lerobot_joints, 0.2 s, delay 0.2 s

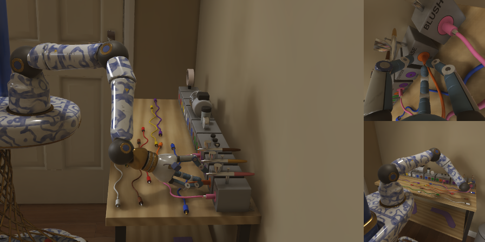R joints 23 74 -40 86 -48 -77 -134, 618 -364 43, 91 10 -40, -40 -2 -92, 21, tips 0 -33 147, 11 7 149, -7 5 149. Torso joints 532. Base. Camera 402 -1502 660, 13 93 -35, 99 -11 6
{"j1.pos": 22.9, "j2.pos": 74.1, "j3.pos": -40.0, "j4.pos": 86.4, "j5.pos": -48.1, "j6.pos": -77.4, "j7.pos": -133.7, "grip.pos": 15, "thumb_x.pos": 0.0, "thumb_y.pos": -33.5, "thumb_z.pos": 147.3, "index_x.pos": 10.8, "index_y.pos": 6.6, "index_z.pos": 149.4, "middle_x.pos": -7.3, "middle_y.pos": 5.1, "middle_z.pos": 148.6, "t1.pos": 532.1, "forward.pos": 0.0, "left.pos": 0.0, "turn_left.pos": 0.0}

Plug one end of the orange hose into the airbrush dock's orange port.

{"j1.pos": 22.9, "j2.pos": 74.2, "j3.pos": -39.8, "j4.pos": 86.3, "j5.pos": -48.0, "j6.pos": -77.8, "j7.pos": -133.9, "grip.pos": 13, "thumb_x.pos": 0.0, "thumb_y.pos": -32.1, "thumb_z.pos": 147.1, "index_x.pos": 13.0, "index_y.pos": 8.4, "index_z.pos": 147.8, "middle_x.pos": -10.3, "middle_y.pos": 5.5, "middle_z.pos": 148.0, "t1.pos": 532.1, "forward.pos": -0.3, "left.pos": 0.1, "turn_left.pos": -0.1}
